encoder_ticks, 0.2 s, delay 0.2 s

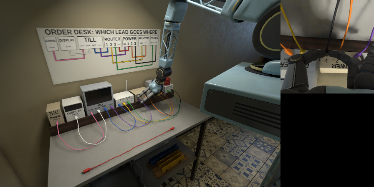R joints 20 60 1 109 -17 -18 -83, 740 -213 897, 47 -6 -88, 16 99 1, 5, tips 0 -16 157, 30 126 156, 0 12 159, -30 124 157. Torso joints 735. Base. Camera 67 530 1366, 68 -62 -40, -68 -73 -2
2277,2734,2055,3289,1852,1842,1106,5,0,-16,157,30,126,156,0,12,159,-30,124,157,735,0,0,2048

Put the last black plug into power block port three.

2277,2738,2058,3275,1849,1851,1108,0,0,1,147,30,126,155,0,-14,142,-30,126,156,735,0,0,2048
